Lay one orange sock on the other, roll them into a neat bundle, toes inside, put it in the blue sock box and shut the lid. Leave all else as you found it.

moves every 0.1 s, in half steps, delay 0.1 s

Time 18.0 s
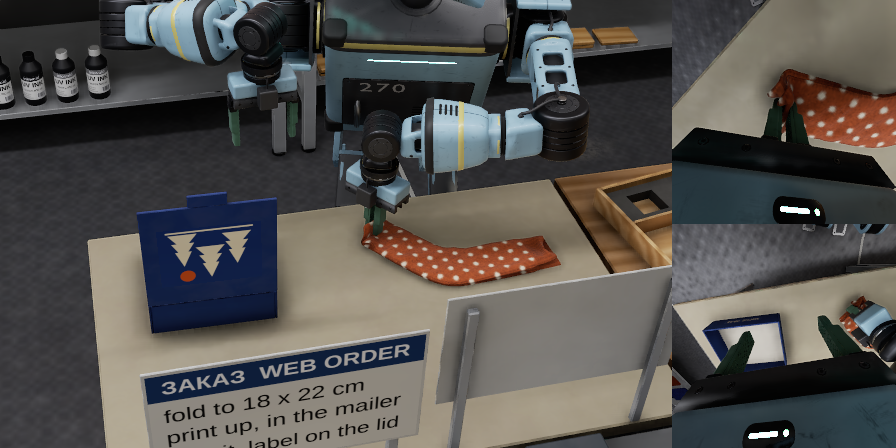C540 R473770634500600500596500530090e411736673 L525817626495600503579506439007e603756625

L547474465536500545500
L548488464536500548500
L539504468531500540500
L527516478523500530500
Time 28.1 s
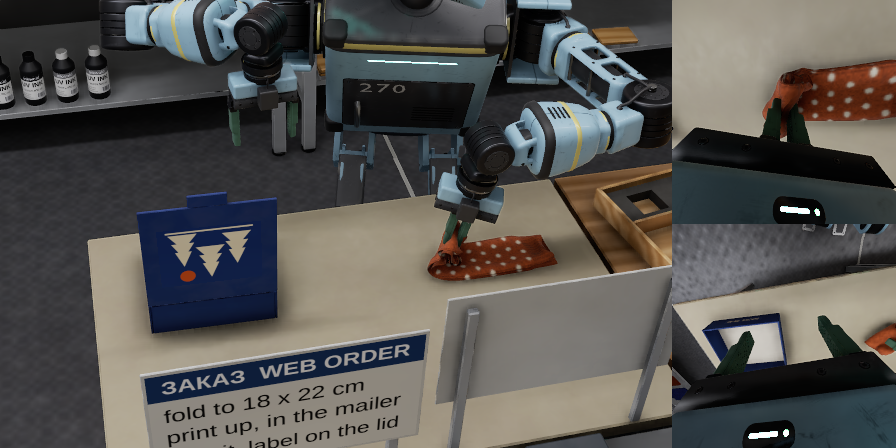C540 R473770634500600500596500530090e411737673 L559807607477597501597523489010e642754633

L537502498500450540500
L537514498496460538500
L534528499494472535500
L522528500495484522500
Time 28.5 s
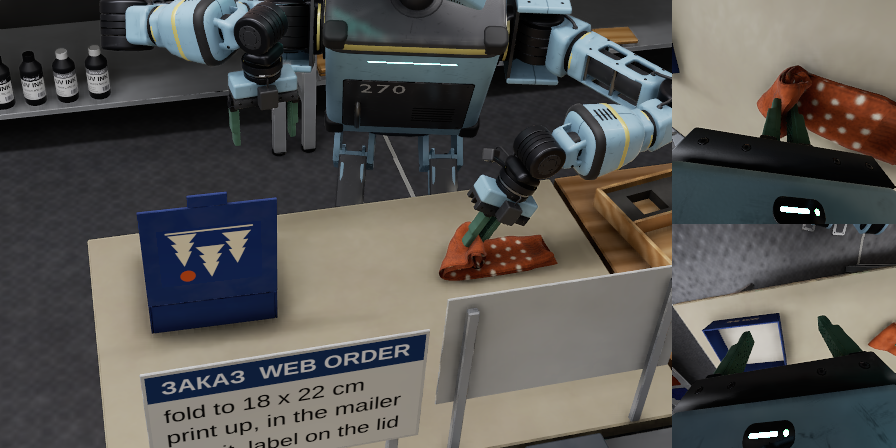C540 R473770634500600500596500530090e411737673 L568810607449585486582553521010e665762650

L509520500499494511529
L501510498
hold
hold
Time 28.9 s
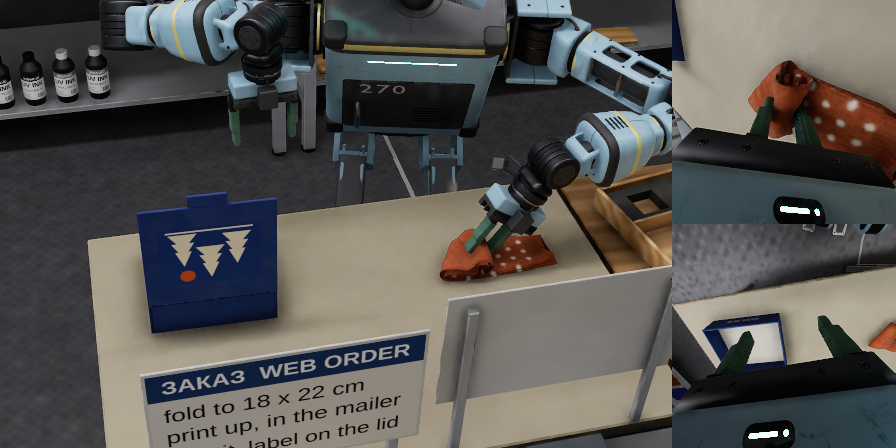C540 R473770634500600500596500530090e411737673 L570813607445582485579557523036e668765652

L502498501
L505488503
L513476505
L520460505499500497500
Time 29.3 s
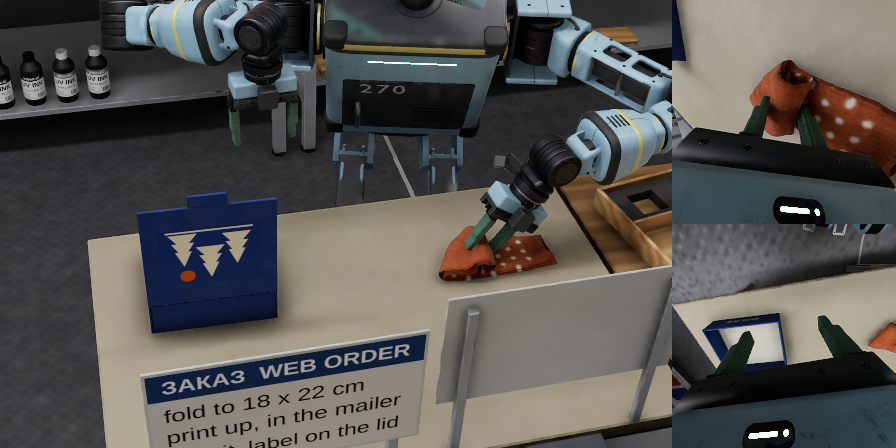C540 R473770634500600500596500530090e411737673 L570811607445582485579557523039e668764653

L520450505503500490525
L498452499509500473500
L473464491514500455500e422440424
L454476485516500443500
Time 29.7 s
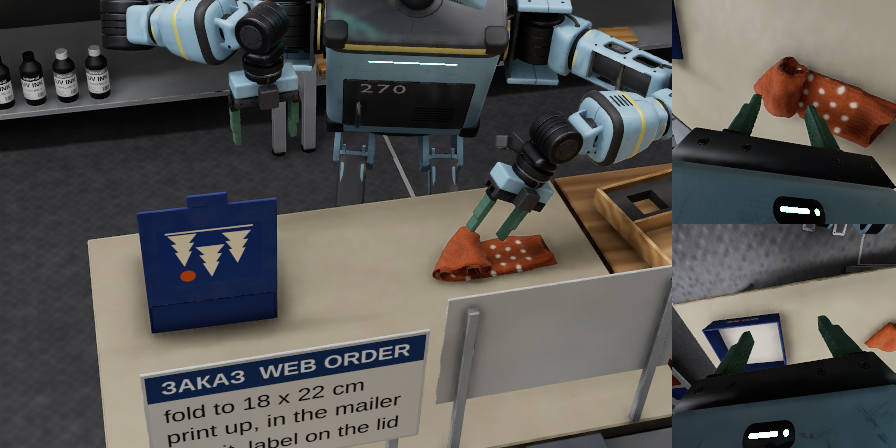C540 R473770634500600500596500530090e411737673 L572801607457590488586544525064e667758651

L446484484518500437500
L443494484518500437500
L446498484515502445500
L461500489511502461500
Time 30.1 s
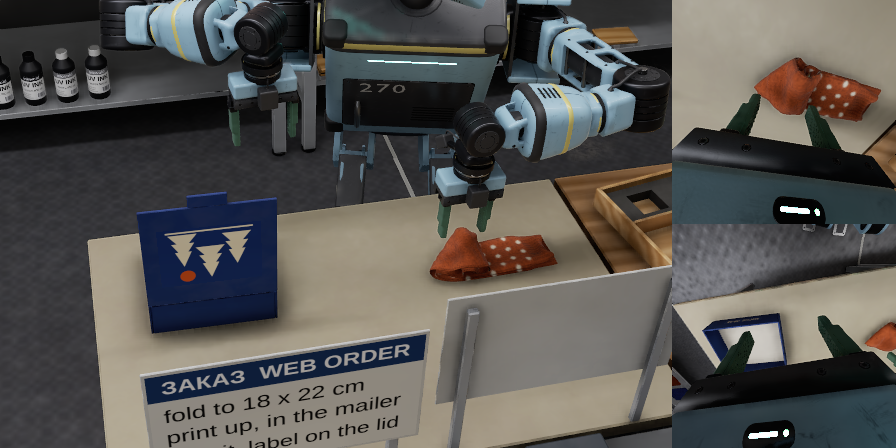C540 R473770634500600500596500530090e411737673 L559798603507600502596493527064e627744629

L480500495505500478500
L494500499
hold
hold
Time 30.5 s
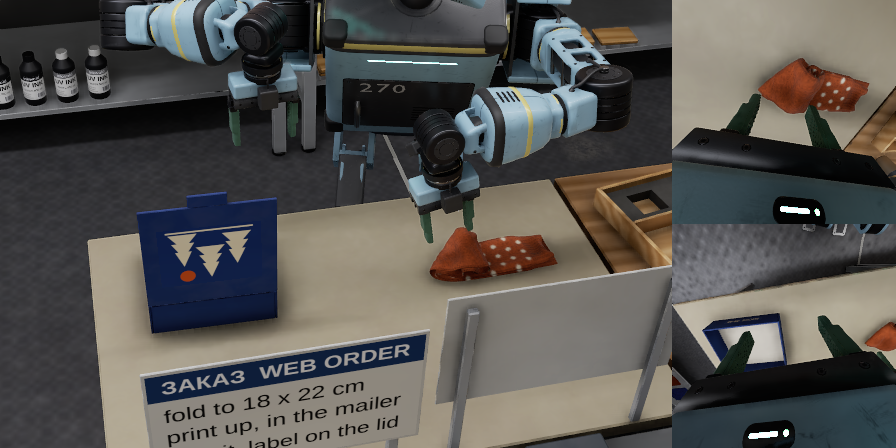C540 R473770634500600500595500530090e411737673 L556798603517598505595483527064e619743628

hold
hold
L495518497500500500507
L487540495500500500509
L480560495e477524493
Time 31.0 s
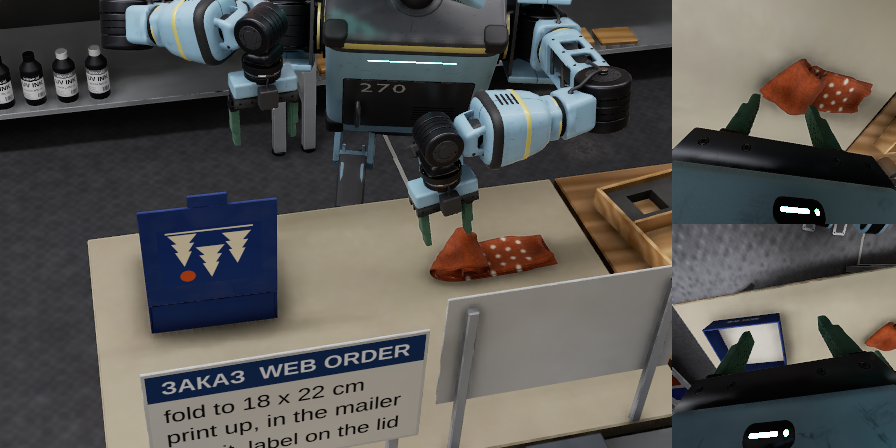C540 R473770634500600500596500530090e411737673 L555803602517598504595483527073e618745627

L480570495500498500500
L487566495
L496552498
L500532500
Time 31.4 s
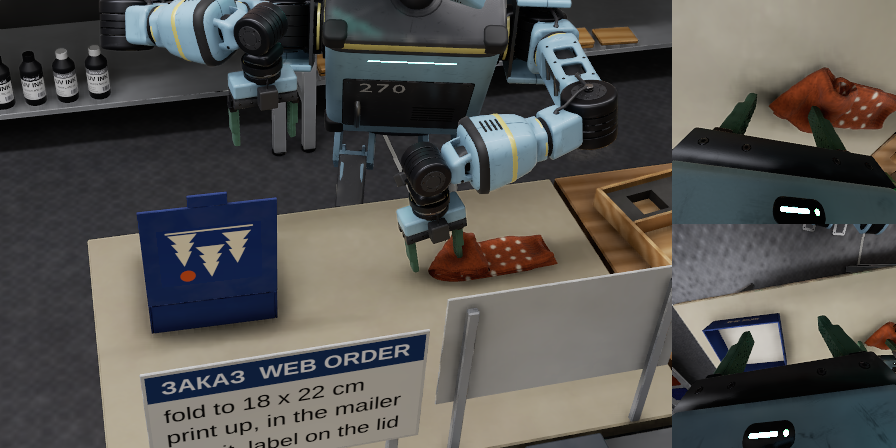C540 R473770634500600500596500530090e411737673 L552815601517598505594482528073e614750626

L500518500
L506510501
L512508504500500500460
L517508506501500498460
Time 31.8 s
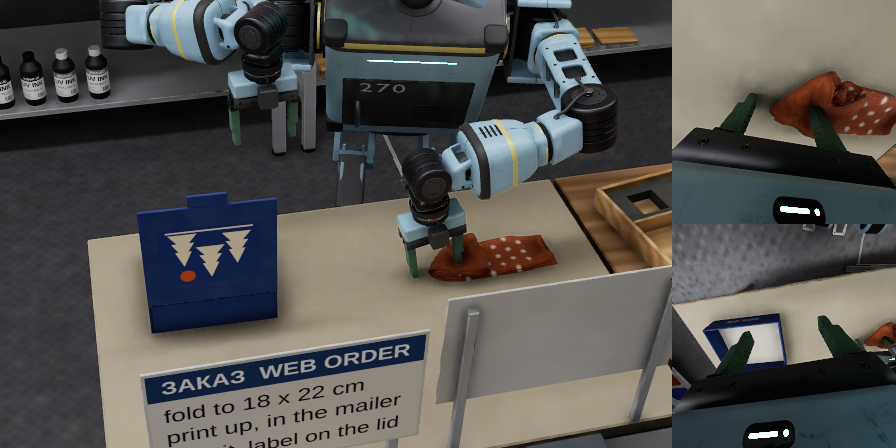C540 R473770634500600500596500530090e411737673 L552818602515599504595484528071e615752626

L521508506502500496460
L520506505502500496460
L513504505503500499490
L505504503502500501490
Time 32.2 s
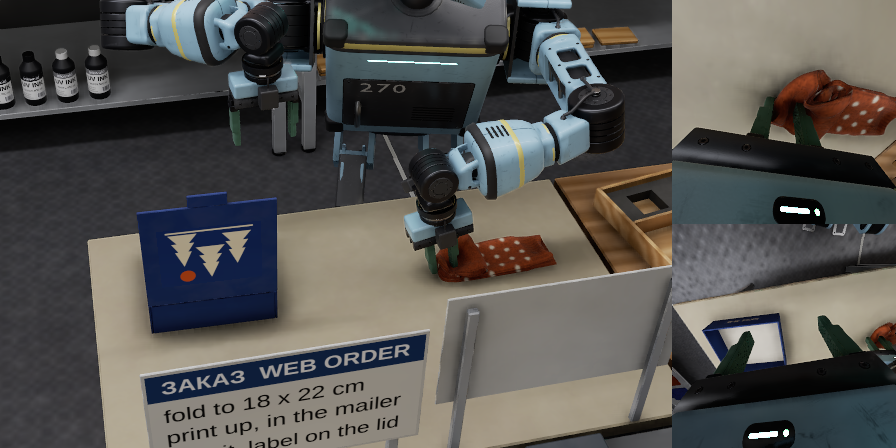C540 R473770634500600500595500530090e411737673 L556818603517598505594483528025e618752626

L502506501500500500490
L502504501500500500490
L500506500500500500492
L500506500500500500491
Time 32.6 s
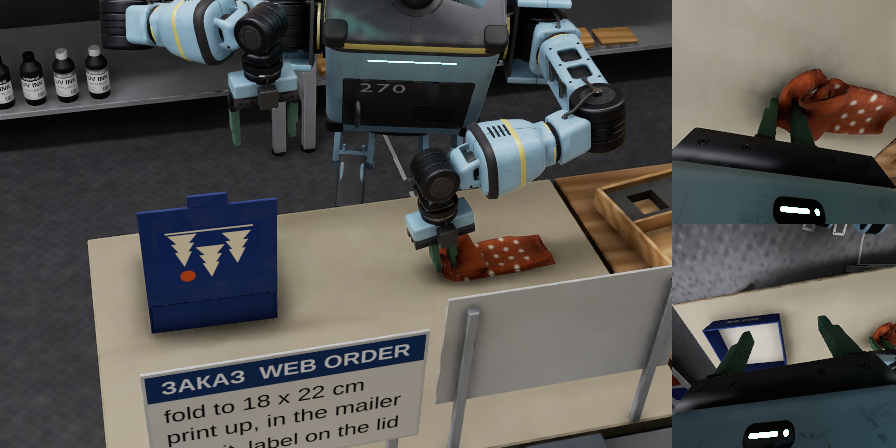C540 R473770634500600500596500530090e411737673 L556818603517598505594483528017e618752626

L500506500502500501491
hold
hold
hold
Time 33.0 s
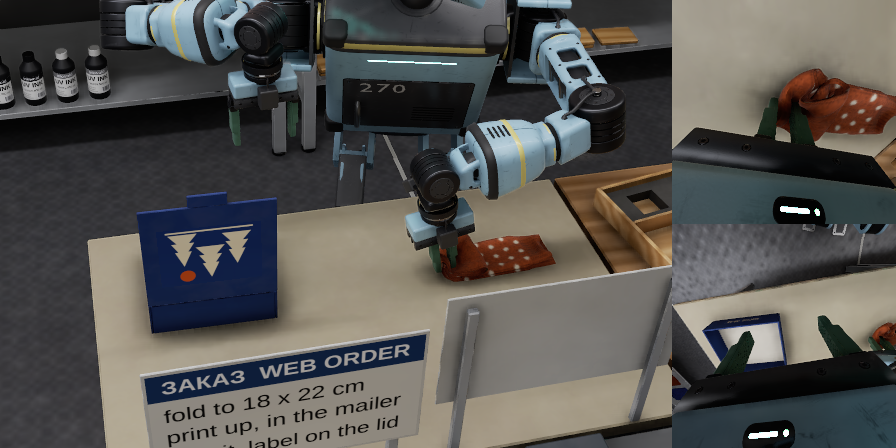C540 R473770634500600500596500530090e411737673 L556818602517598505594482528011e618752626

L500506500500500500495
L502506501500500500495
L501506503499500502495
hold
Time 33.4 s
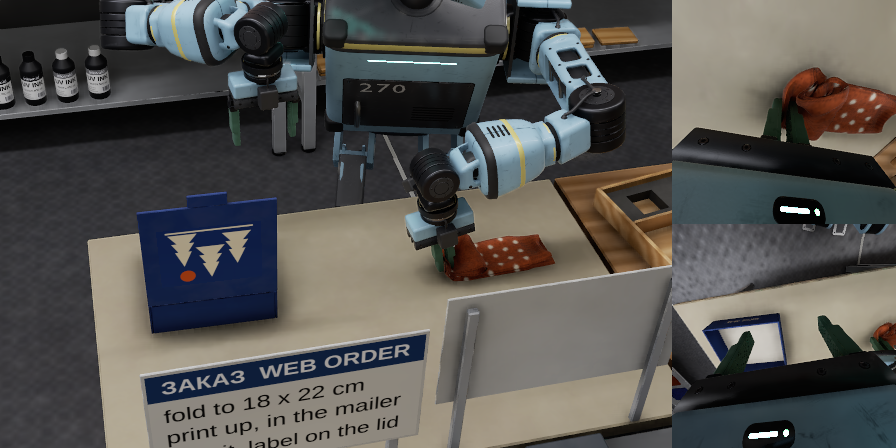C540 R473770634500600500596500530090e411737673 L556818602517598504594482528008e618752626

L502504501
L504492502500500504500
L510478503499500511500
L523462507494500526500
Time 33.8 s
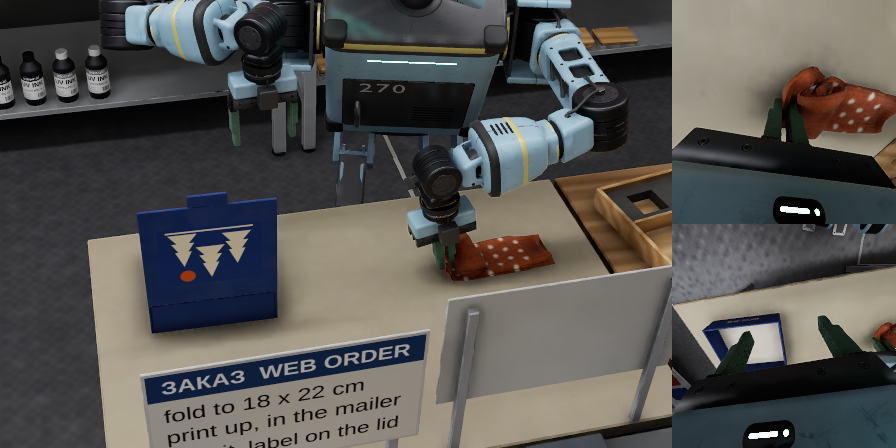C540 R473770634500600500596500530090e411737673 L556816603515599504595485528008e620752627

L537452512488500541500
L548458515485500553500
L554472516484500559500
L554492516484500559500e645540594
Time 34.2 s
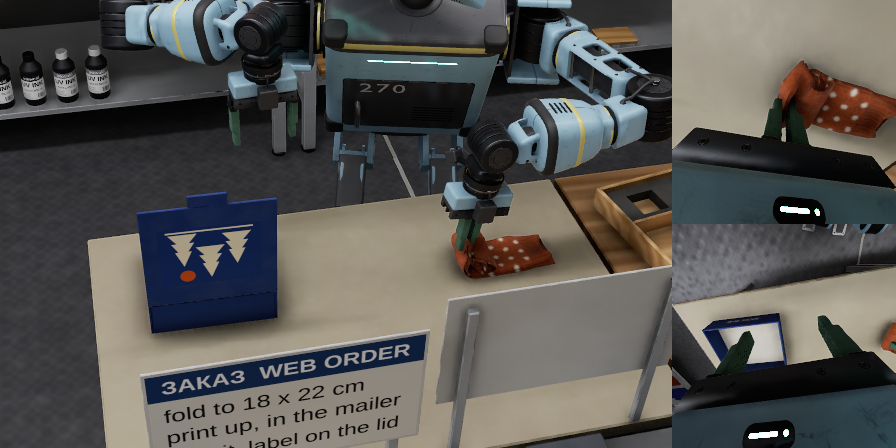C540 R473770634500600500596500530090e411737673 L567807606476597493593525528007e652754639

L551510515483500556500e625548604
L538526513487500543500e584542583
L523534507494500526500e544530551
L510526503498500513500
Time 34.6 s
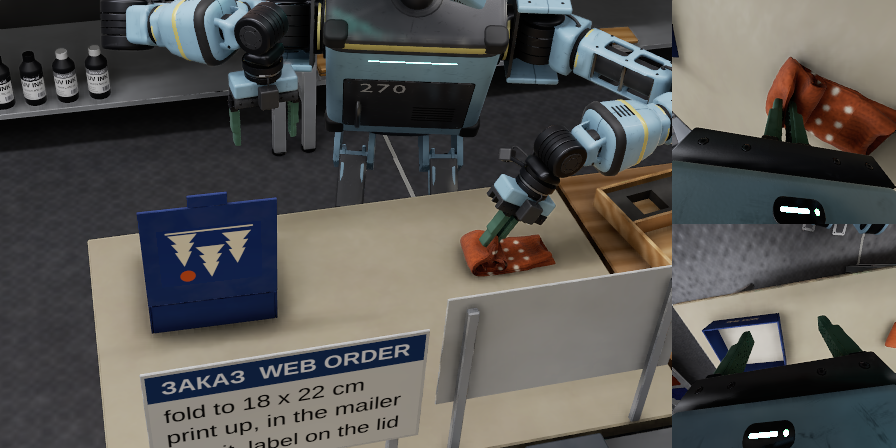C540 R473770634500600500596500530090e411737673 L575811609448584484580555524007e670761654

L503510499500500504533
hold
hold
hold
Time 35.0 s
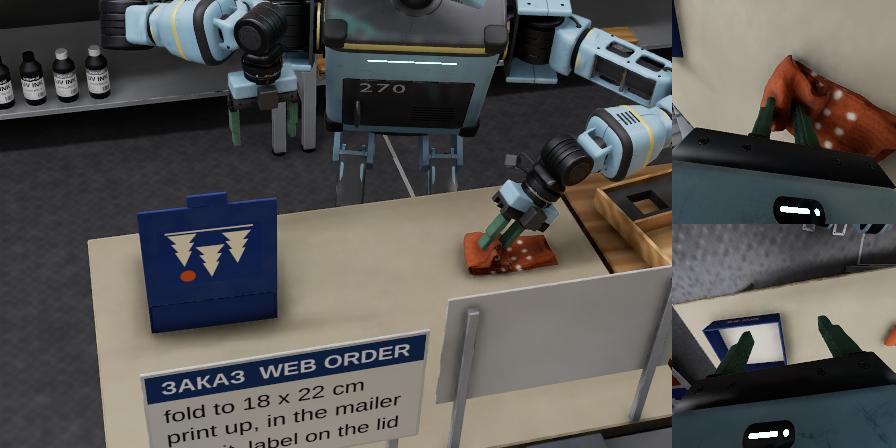C540 R473770634500600500596500530090e411737673 L575812608444581484578558523033e672763657

hold
L502508501501500498500
L504506502
L510496503
L516484504
L521464506503500495500
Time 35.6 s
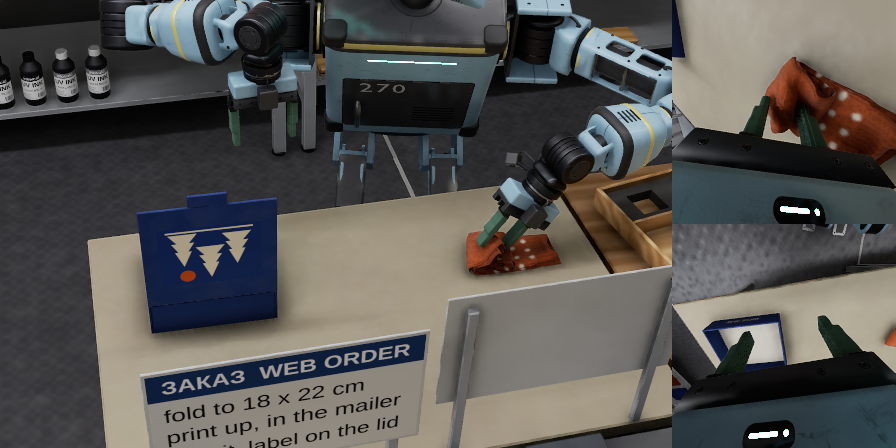C540 R473770634500600500596500530090e411737673 L576811609445582483578558523039e673763658

L521448506504500488524
L504450502507500472500
L483460494514500455500
L466470487517500444500e398438401
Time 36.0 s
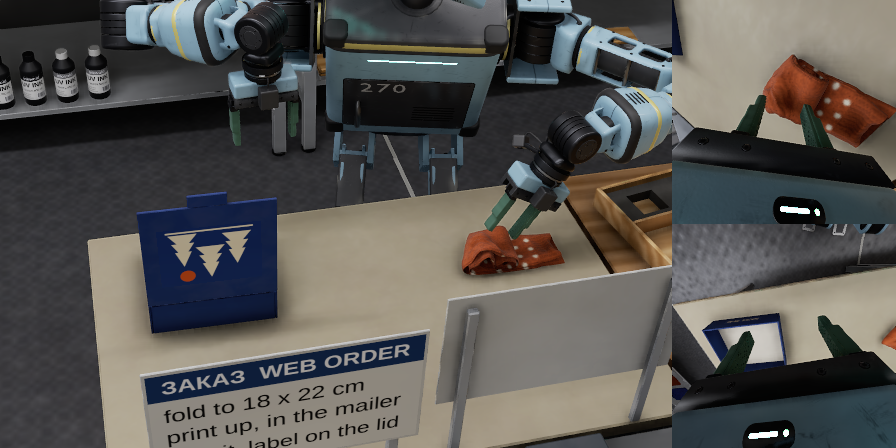C540 R473770634500600500595500530090e411737673 L580802610454587486584548525056e672757656

Re500500500 L460482486518500437500e371434401
L457492487518500437500e357444414
L459496488516500443500
L472498493511500461500
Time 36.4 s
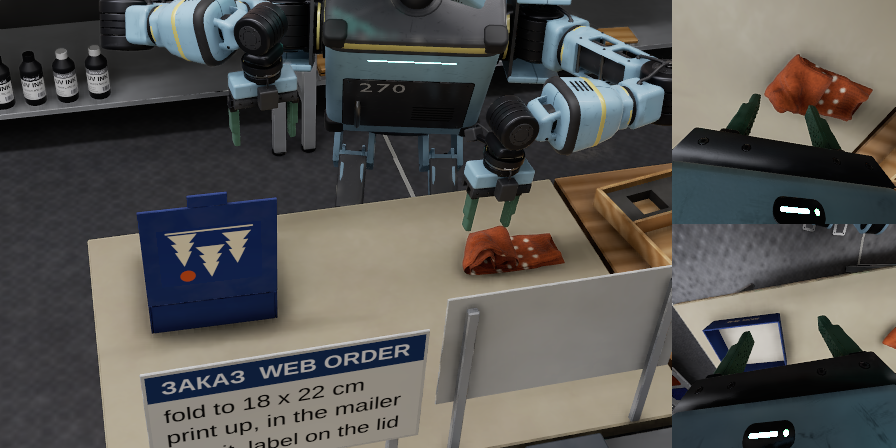C540 R473770634500600500596500530090e411736673 L571797607496600499596504529064e645744636

L486500497505500480500
L496502498502500492500
hold
hold
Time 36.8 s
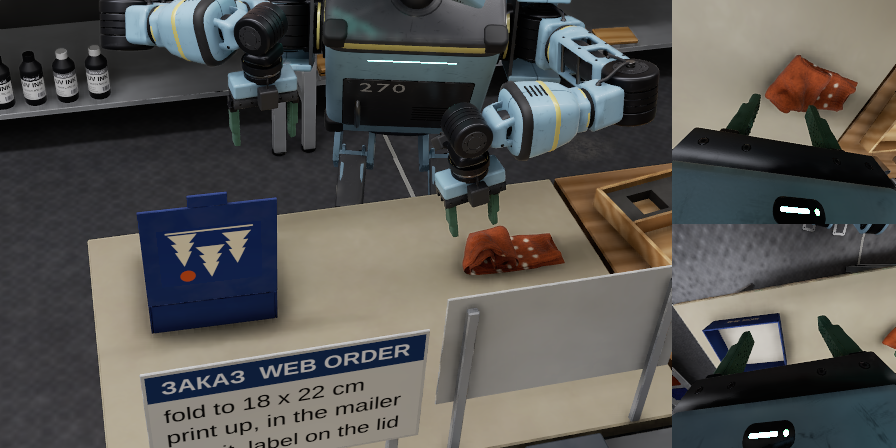C540 R473770634500600500595500530090e411736673 L567797606517598505594483529064e630741630

hold
hold
L500520504500502500505
L501540507500502500506
L504560511
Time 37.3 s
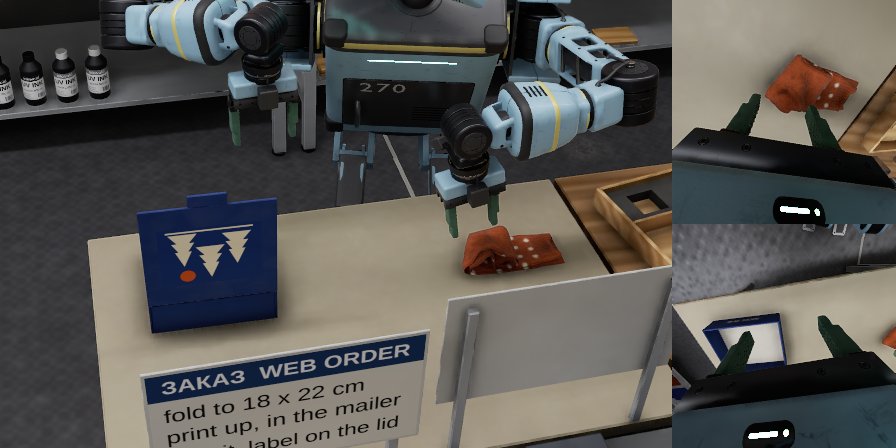C540 R473770634500600500596500530090e411736673 L567799606517598504594483528067e631742630

L504572511
L502568510
L500554504
L499538502500502500500e495510497
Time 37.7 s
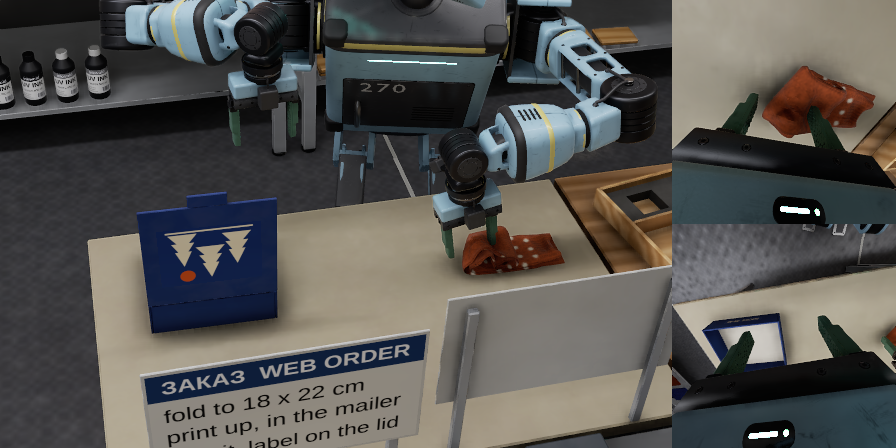C540 R473770634500600500596500530090e411737673 L568813608517598505594483528070e631750629

L500520500e498504499
L506508501e508506502
L513508502502500501460e510504503
L518508505503500499460
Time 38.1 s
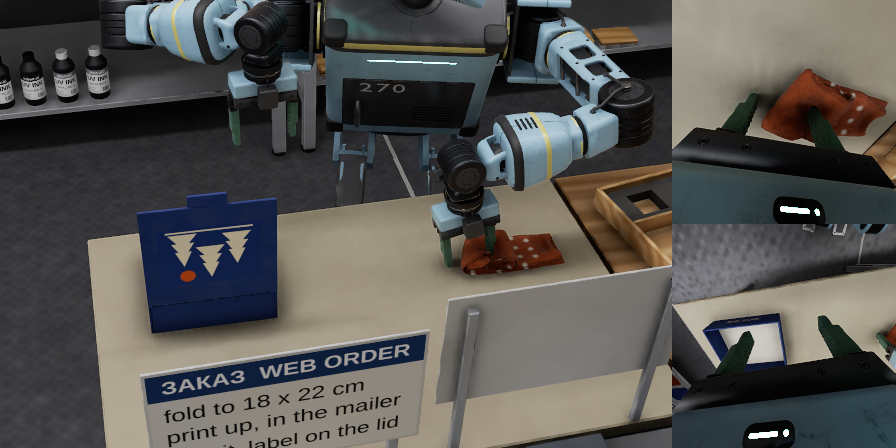C540 R473770634500600500596500530090e411737673 L568818608516599504595483527070e632751629

L520508505501500498460
L513506505500500500460
L508508502499500502490
L504510500499500502490
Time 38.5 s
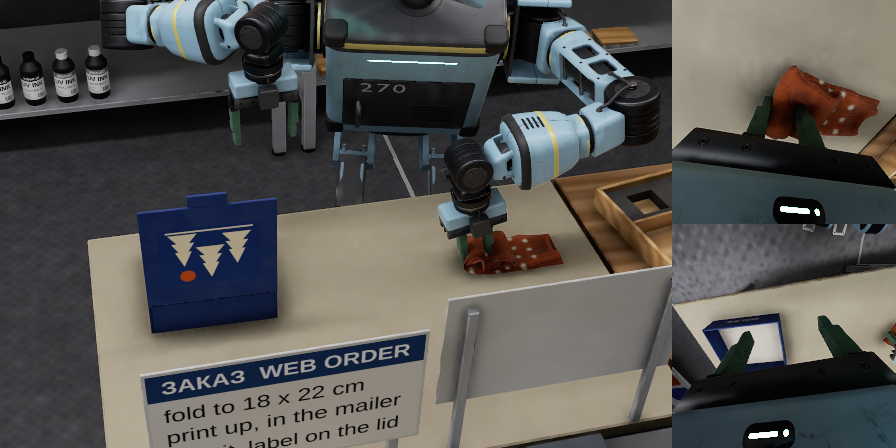C540 R473770634500600500595500530090e411737673 L571817610517598505595482527021e635751630

L504510502502500501490
L502508501502500501490
L500510500499500502491
L500510500499500502491
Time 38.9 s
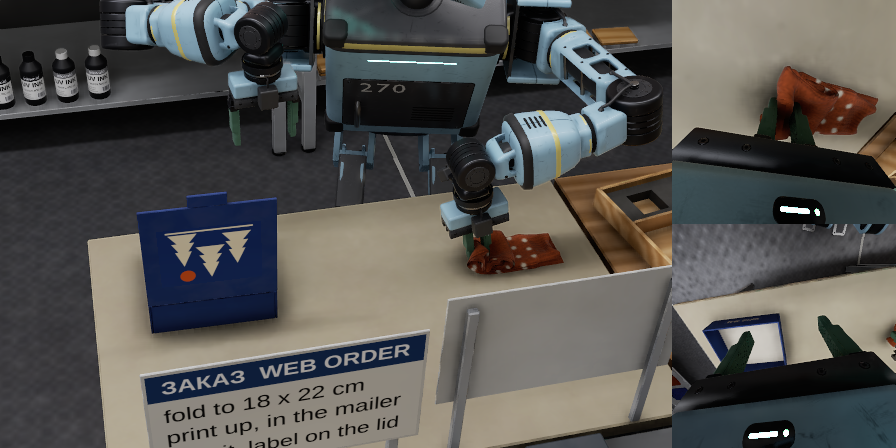C540 R473770634500600500596500530090e411737673 L572817609517598505595482527014e635751630

L500510500502500501493
L500512500502498501494
L500508500499500502495
L504496502499500506495
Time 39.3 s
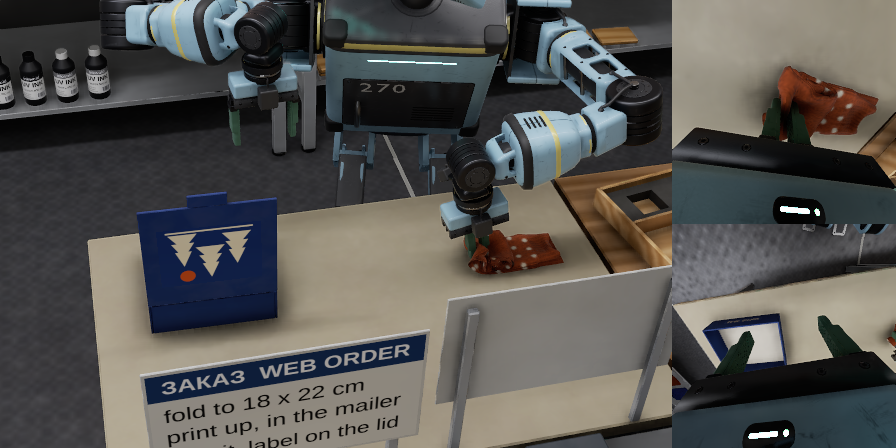C540 R473770634500600500596500530090e411737673 L572817609517598505595482527011e635751630

L508482502496500512495
L520462505493500523500
L533450510491500536500
L546456512486500549500
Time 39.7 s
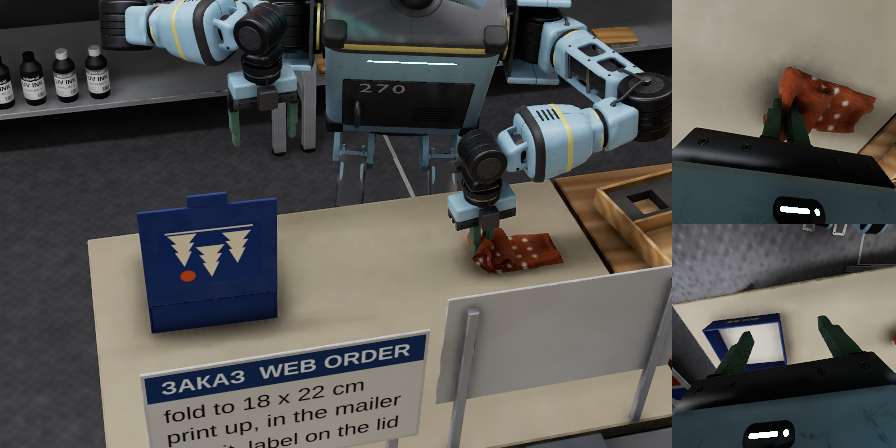C540 R473770634500600500596500530090e411737673 L574813610508600502596492527010e643750634

L554470512484500557500
L556488513484500559500
L552506513484500557500
L539526511488500546500
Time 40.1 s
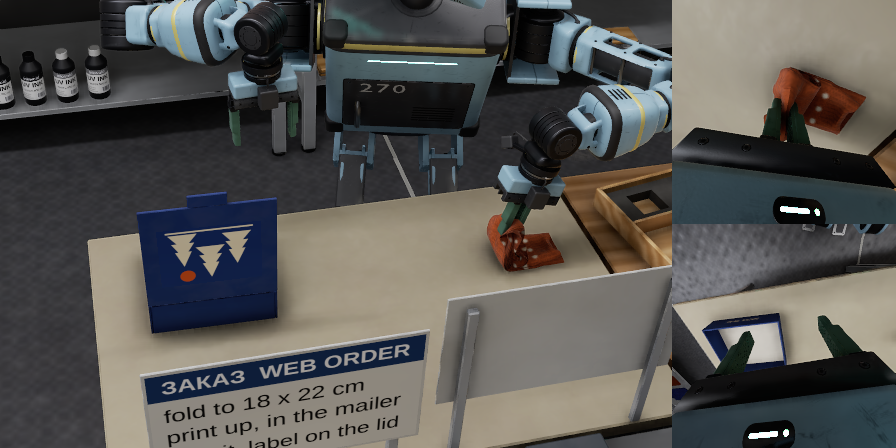C540 R473770634500600500596500530090e411737673 L585806613468594491591534525010e671756655

L528538507491498531500
L513530502496498516500
L504514500499500506531
L500506500
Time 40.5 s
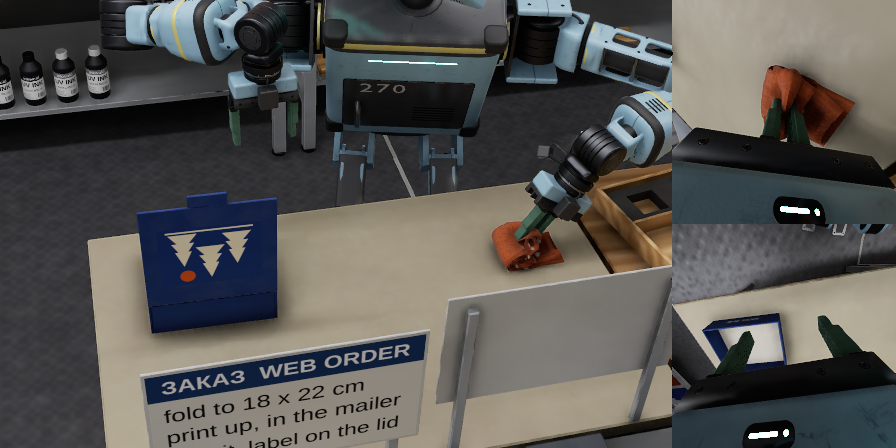C540 R473770634500600500596500530090e411737673 L592812614445582484579557523009e681762672

hold
hold
L502498501
L508488502
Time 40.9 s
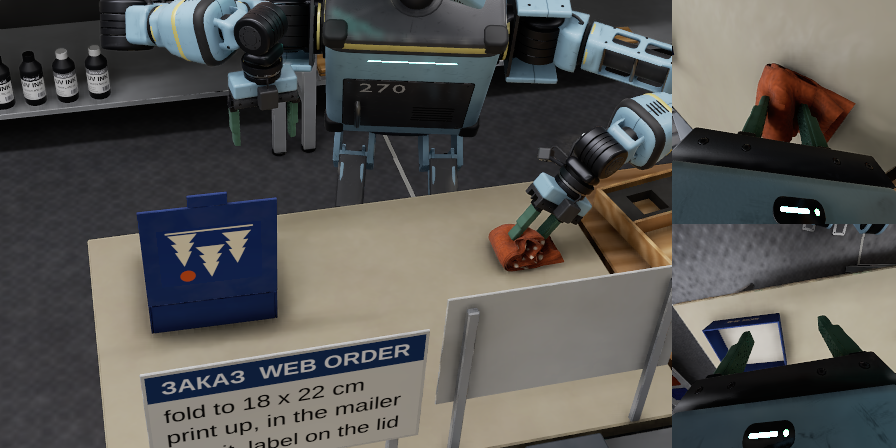C540 R473770634500600500596500530090e411737673 L592813614445582484579557522040e682762672

L514476503e507482513
L520458505502500496500e505480512
L521446506503500490523e502482505
L504448500507500472500e481472461
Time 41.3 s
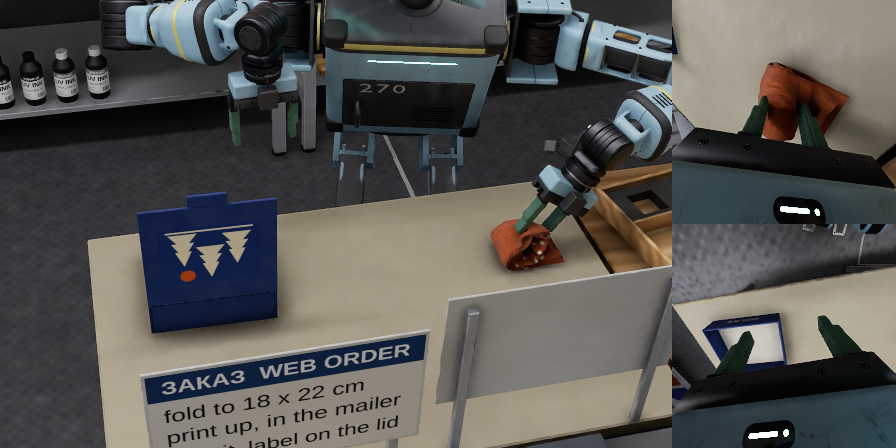C540 R473770634500600500596500530090e411737673 L594807615446582485579557523040e683760674

L484456492514500455500e450460409
L469466486517500444500e420450379
L461476485518500437500e393442374
L458488485516500437500e377446384
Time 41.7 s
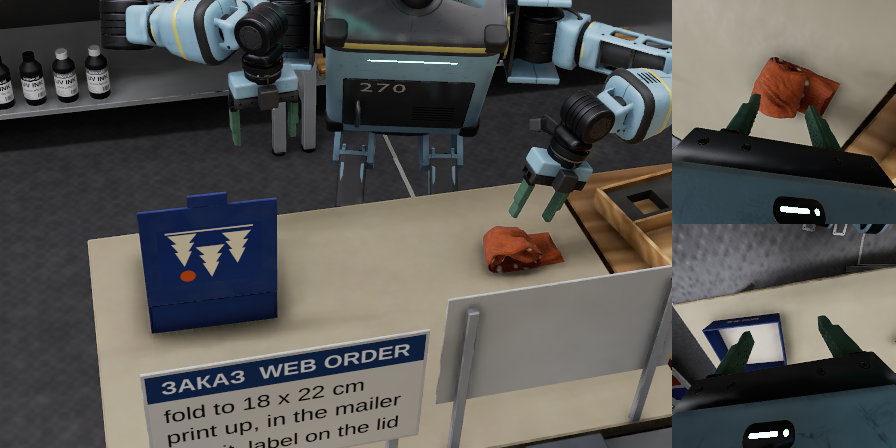C540 R473770634500600500596500530090e411737673 L592797614473596493592528527064e673751658

L460496486516502443500
L471500490511502461500
L485500495506500479500
L496500500502500492500
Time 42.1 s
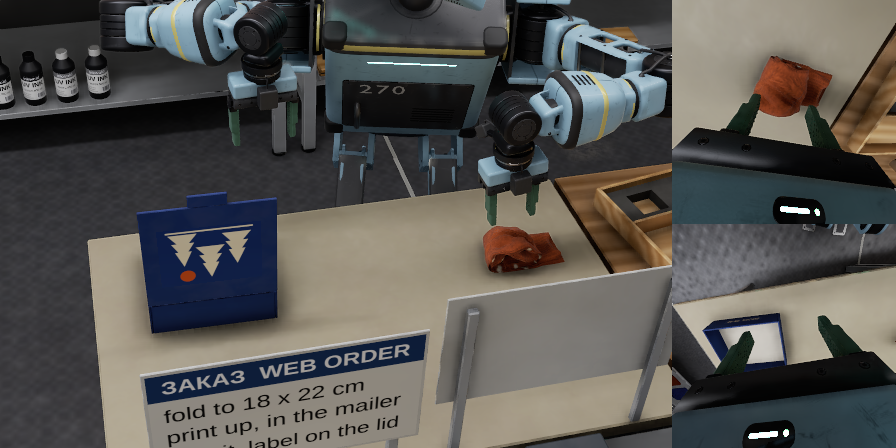C540 R473770634500600500596500530090e411737673 L584796611515599504595485527064e647742637

hold
hold
hold
hold
hold
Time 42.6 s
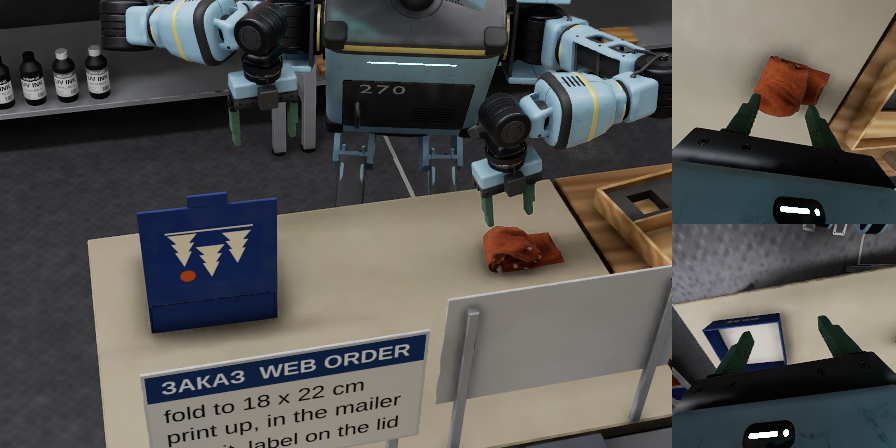C540 R473770634500600500596500530090e411737673 L583796611517599505595483527063e646742637

L494518499500500500503
L487540500500500500504
L480560499
L478570500
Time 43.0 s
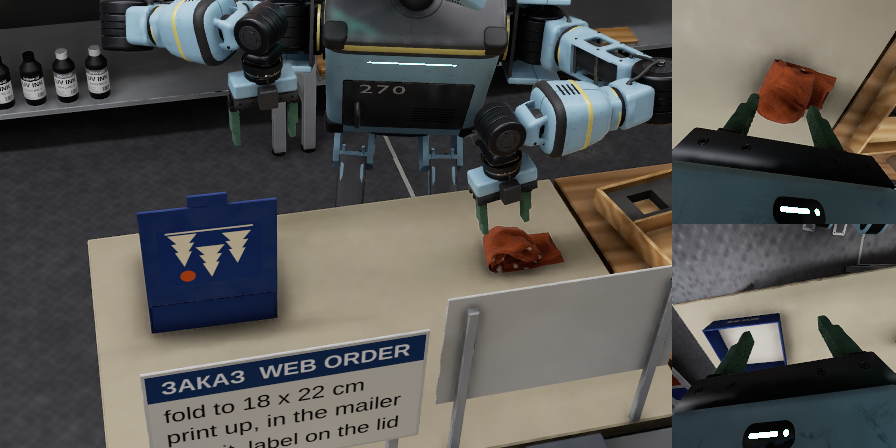C540 R473770634500600500596500530090e411737673 L581802611517599505595483527067e645744636

L484570501
L493560501
L498544499e491514495
L500530500e496508498
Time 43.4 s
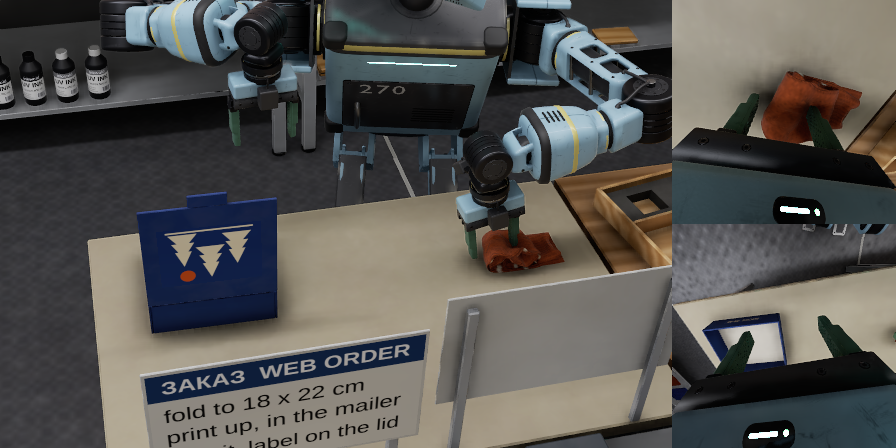C540 R473770634500600500596500530090e411737673 L579816611517598505595483527067e642752633

L505516503
L512510504500500500460
L516508504500500500460
L518508505502500501460
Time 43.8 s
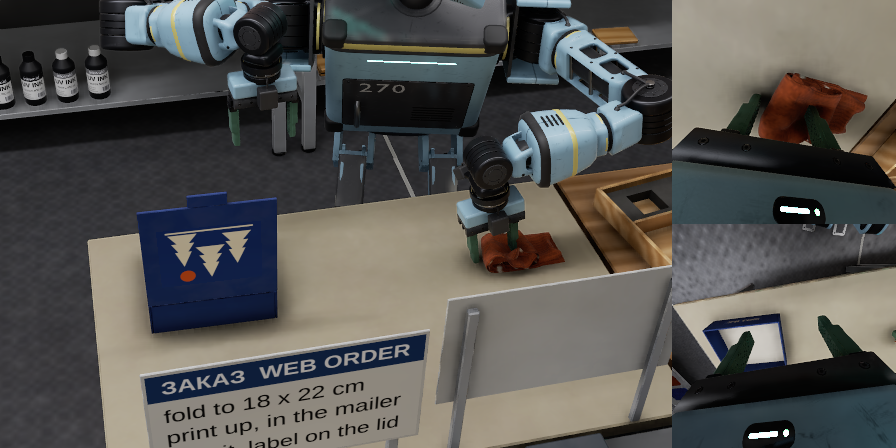C540 R473770634500600500595500530090e411737673 L580817612518598504595482527049e643752634

L512510504501500503490
L508512502499500502490
L505512503499500502490
L504512502501500503490
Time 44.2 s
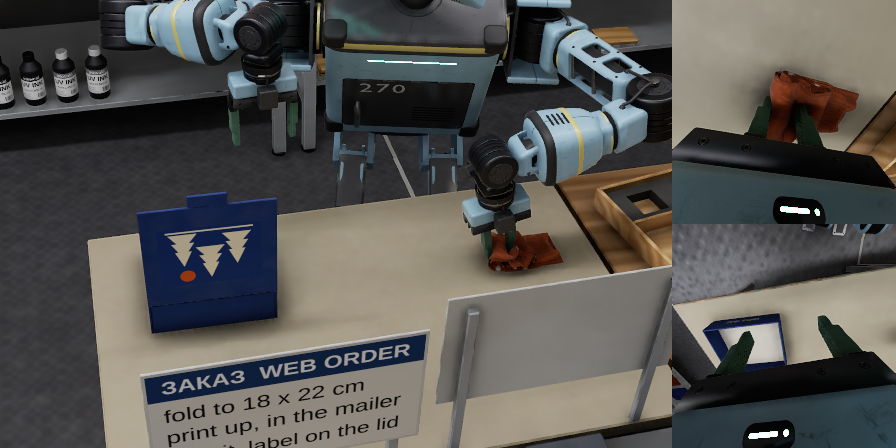C540 R473770634500600500596500530090e411737673 L582817612518598504594482527027e645752635

L502514501501500503490
L500514500502500501490
L500514500500500500490
L502514501499500502490
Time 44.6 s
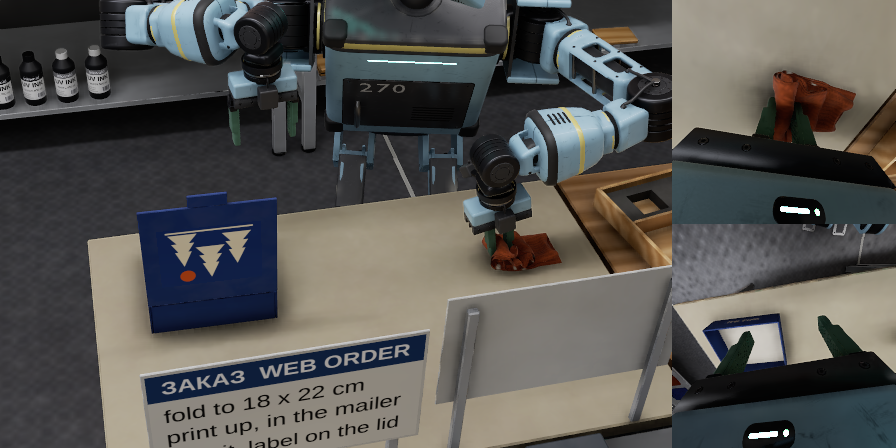C540 R473770634500600500596500530090e411737673 L582817612518598505595482527018e645752635

L502516501501500503491
L502512501501500503492
L504500502500500504493
L508486502497500510493
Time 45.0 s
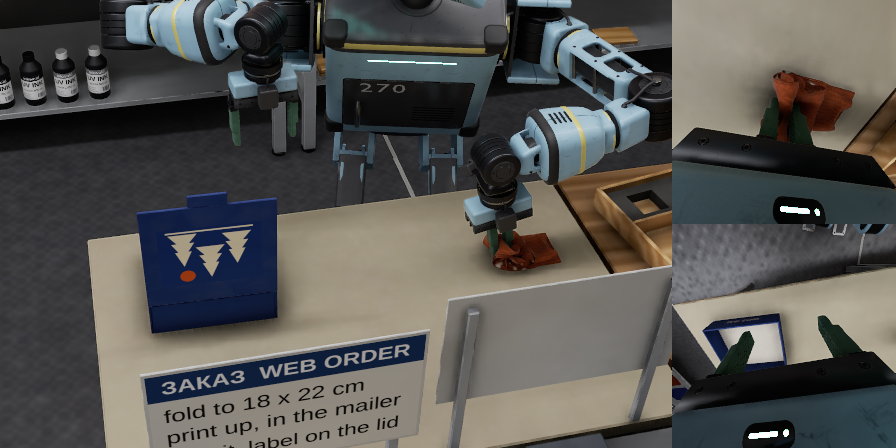C540 R473770634500600500596500530090e411737673 L583816612517598504595483527014e645752635

L521468506493500523493
L536452509490500538494
L547456513486500549494
L551468515484500557500
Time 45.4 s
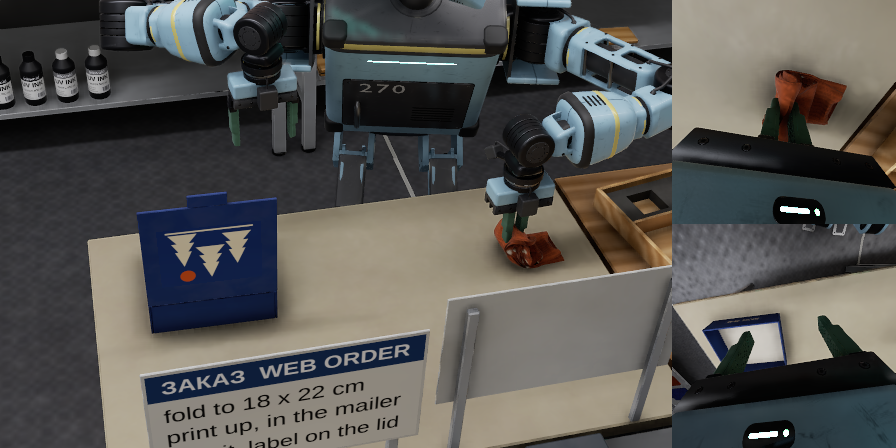C540 R473770634500600500596500530090e411737673 L590808614490599497596510527012e665752649

L554488514483500561500
L552506513484500559500
L540526509488498546500
L528538507492498529500
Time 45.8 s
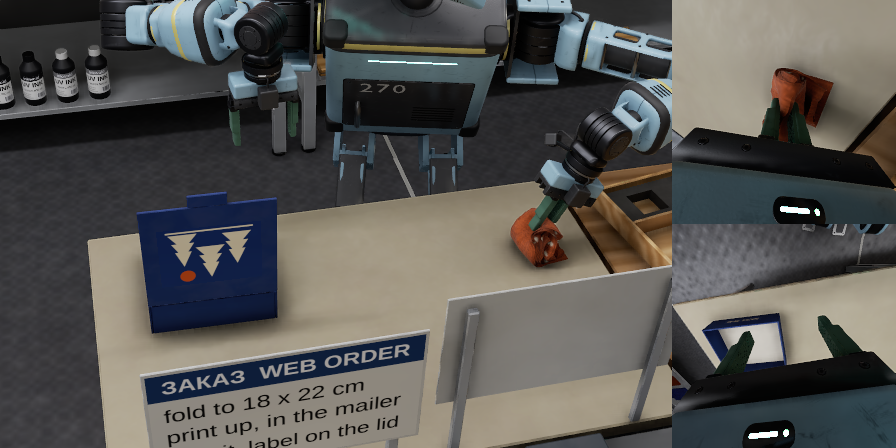C540 R473770634500600500595500530090e411737673 L600808617454588487584548524012e682758672

L514530503495500515500
L504514500499500506528
hold
hold
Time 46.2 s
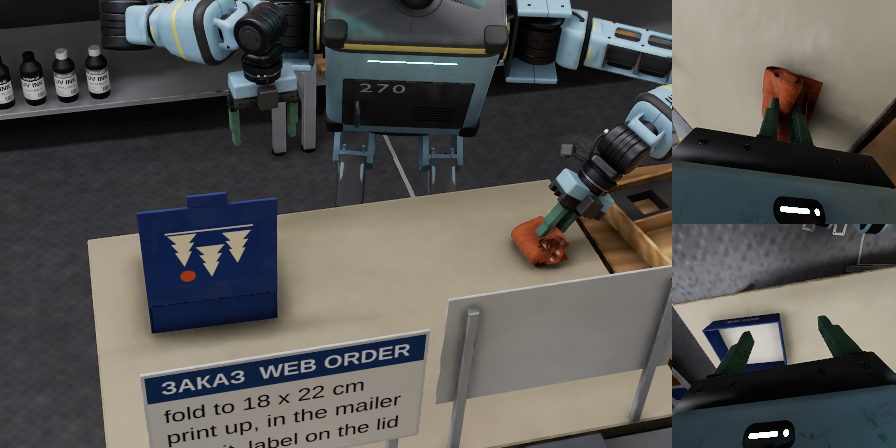C540 R473770634500600500596500530090e411737673 L602813617445582484579557522022e686761682

hold
L502500501
L506488501
L513474505
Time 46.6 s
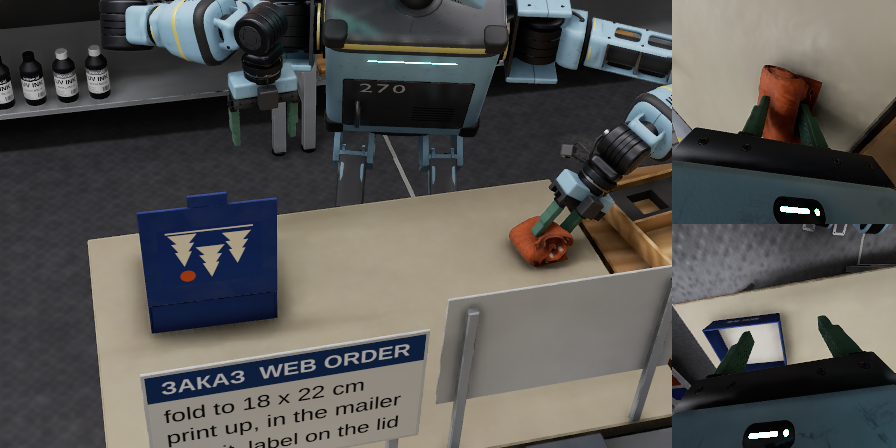C540 R473770634500600500596500530090e411737673 L603812617445582485579557523040e686761682

L521458506500500496500
L521446506503500490540
L508448502507500472540e488474462
L490458497514500455540
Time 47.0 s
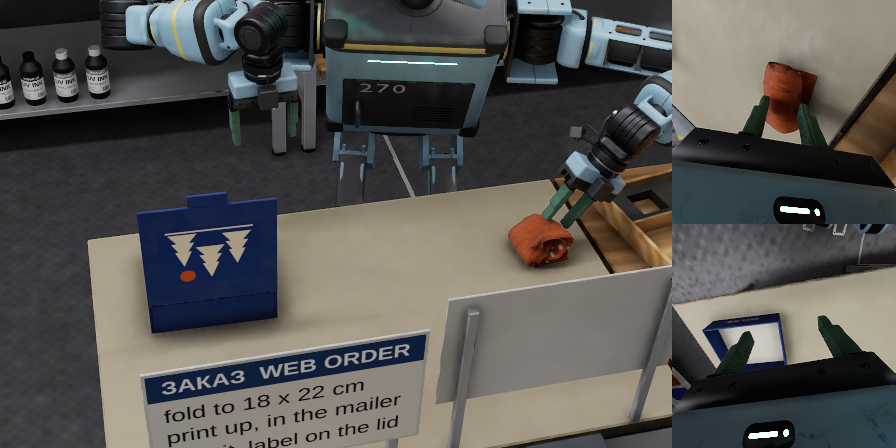C540 R473770634500600500595500530090e411737673 L607803619450585486582552524040e686759684

L475472492516500443540
L469486491517500439540
L473494491514500451540
L480498495508500466540e442474433
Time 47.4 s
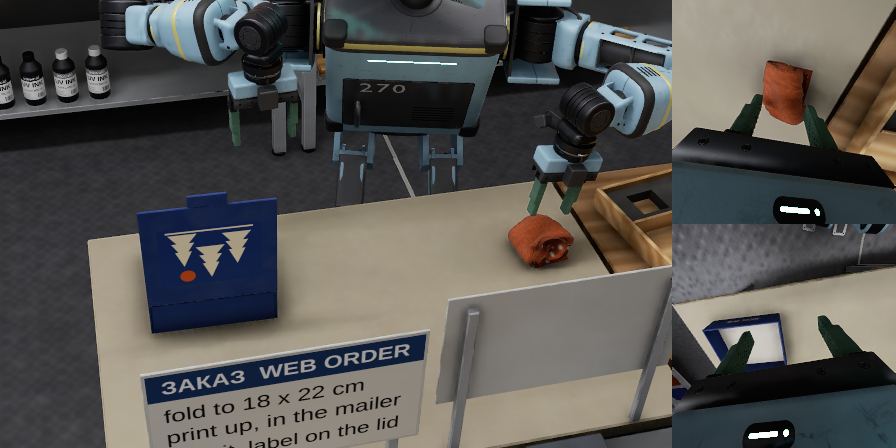C540 R473770634500600500596500530090e411737673 L601797617492600498596508528072e672750657

L492500498505500482538e470484467
Le489494490
hold
hold
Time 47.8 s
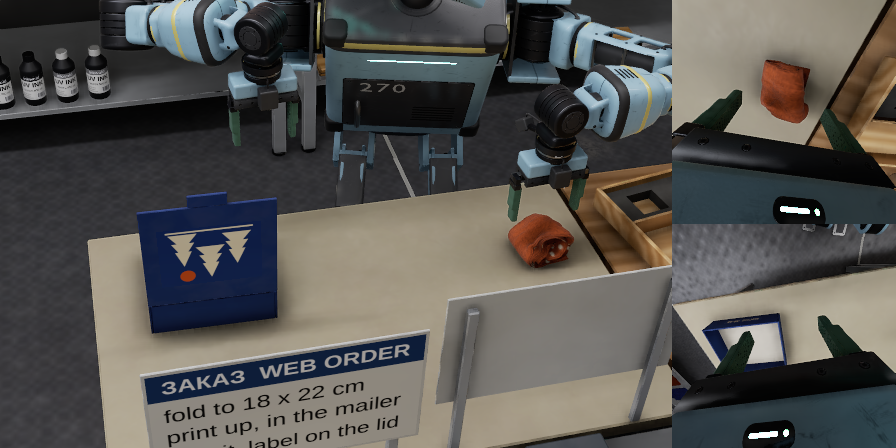C540 R473771634500600500595500530090e411737673 L600797617501600500596499528110e668748653

hold
L500510496502488501500
L503522490502476501500
L505538485500468500500
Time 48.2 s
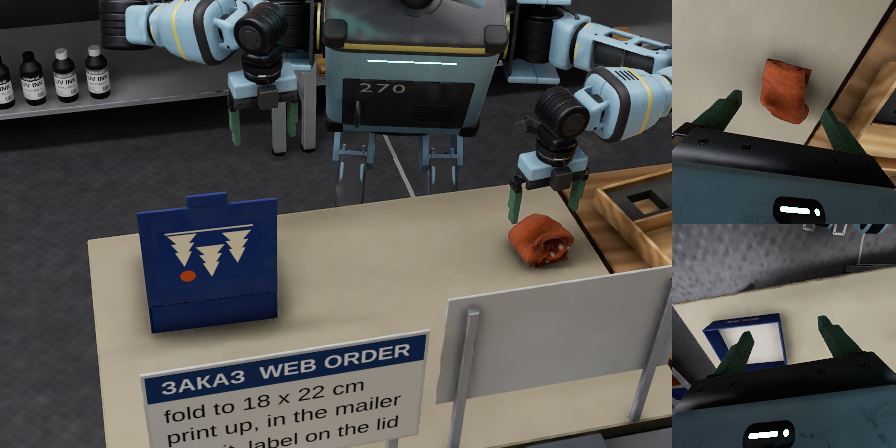C540 R473770634500600500596500530090e411737673 L600799616500600501593500536110e668749652

L505552485498464499500
L503564490500476500500
L500570496499490502500e499526497
L500556500e502516501
